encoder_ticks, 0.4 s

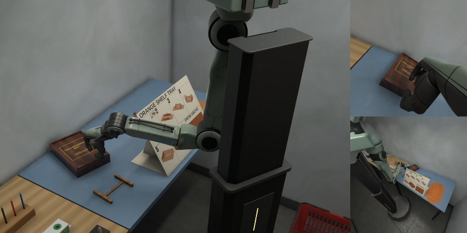R joints -57 -1 102 -28 -68 49, 418 375 90, 8 10 -99, 98 20 10, 17, tips 22 31 128, 23 82 130, 8 52 89, -13 49 79. Torso joints 830. Base. Camera -846 697 1093, 73 -41 -54, -48 -88 2
1404,2032,3212,1729,1277,2611,17,22,31,128,23,82,130,8,52,89,-13,49,79,830,0,0,2048

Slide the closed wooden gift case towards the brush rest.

1381,2014,3276,1725,1223,2608,25,22,24,129,22,88,130,8,52,90,-13,49,79,830,0,0,2048
